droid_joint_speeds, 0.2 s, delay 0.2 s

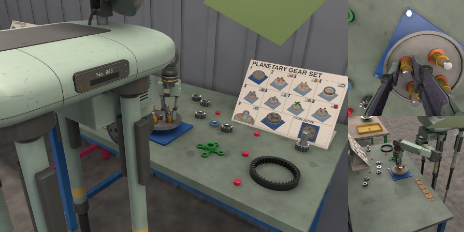R joints -86 103 69 136 66 95 97, 524 79 80, 0 0 -100, -50 87 0, 24. Torso joints 621. Base. Camera -328 -575 600, 72 54 -44, 60 -80 1

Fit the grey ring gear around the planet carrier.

[0.00, 0.05, -0.13, -0.06, -0.12, 0.07, 0.02, 0.71, 0.000, 0.000, 0.000, 0.00]
